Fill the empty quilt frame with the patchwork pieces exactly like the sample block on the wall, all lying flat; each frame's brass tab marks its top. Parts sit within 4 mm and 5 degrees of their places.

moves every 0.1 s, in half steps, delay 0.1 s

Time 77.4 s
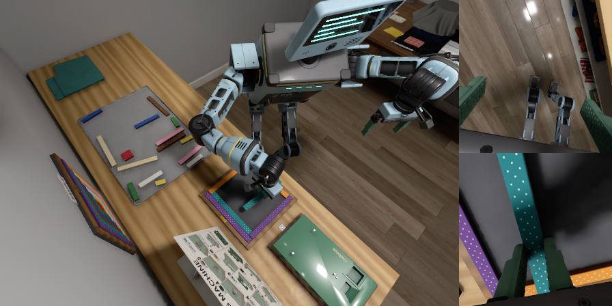C557 R540725342500600499434500575021e479682384 L638666380500600500401500483110e691633430

B518484519
B508492509
hold
hold
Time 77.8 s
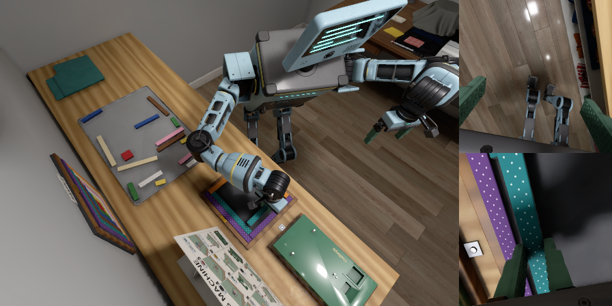C557 R542725333500600500431500572021e479682375 L638666374500600500402500478110e690633428

hold
hold
hold
hold
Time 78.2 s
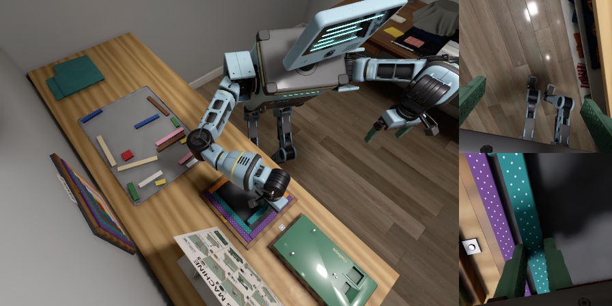C557 R542725334500600500431500572021e479682375 L638666375500600500402500479110e690633428

hold
R500516498500500498500
R500530496502500496500
R498526496
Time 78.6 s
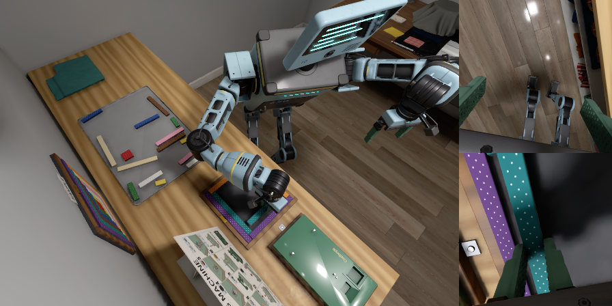C557 R542727333501600500431500572021e479682376 L638666375500600500402500479110e690633428

R498512496
R498512498496500502500
R500518500496500504500
R500514500
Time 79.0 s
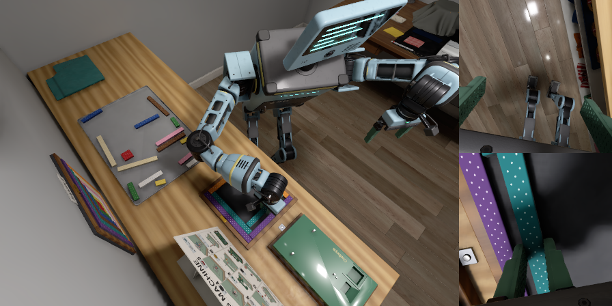C557 R541731333500600499431501572021e478684376 L638666375500600500402500479110e690633428

R500506500
R500502500498500500500
R500500500
hold
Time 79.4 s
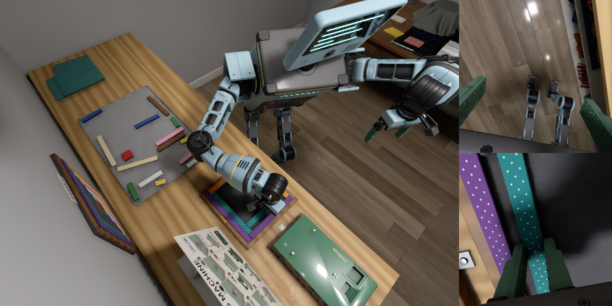C557 R541732333500600498431501572021e479685376 L638666375500600500402500479110e690633428

R500500500500500500510
R500500500500500500507
hold
hold
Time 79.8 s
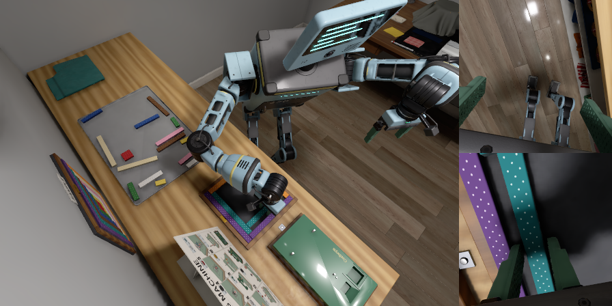C557 R541732333500600498431501572028e478685376 L638666375500600500402500479110e690633428

R500498500498500498500
R500492500489500489500
R500486500481500479500
R505490492481500479500
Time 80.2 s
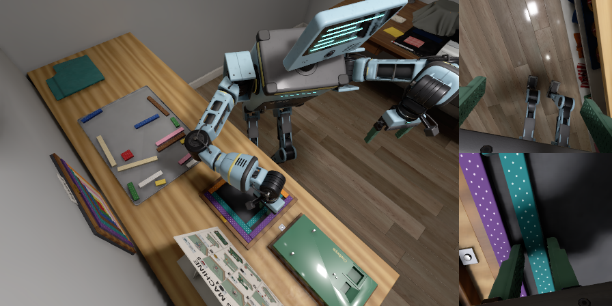C557 R541731333505600493431509572028e476685377 L638666375500600500402500479110e690633428

R515496483485500485500
R517500483
R513502489
hold
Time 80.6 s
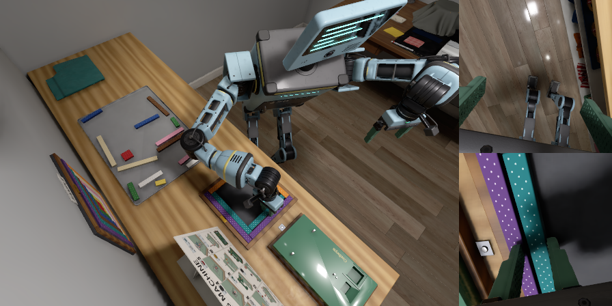C557 R544730330514598484432521571028e473687379 L638666375500600500402500479110e690633428

R502500498
hold
hold
R493490509509500507500
R481478517515498515500
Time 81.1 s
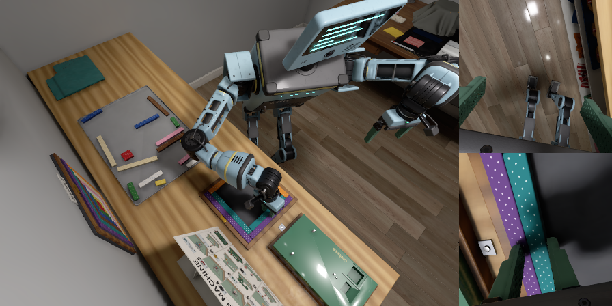C557 R544730330514598484432521571028e473687379 L638666375500600500402500479110e690633428

R469474520517494519500
R455476521515492517500
R436480524511486511500e467480514
R418484530507482508500e438480532
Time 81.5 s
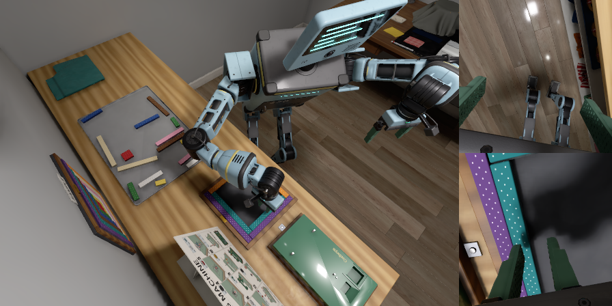C557 R538726334502600496429505570028e474683378 L638666375500600500402500479110e690633428

R404490537502478504500
R398494537500476502500
R396498537500476500500
R396500537502476500500
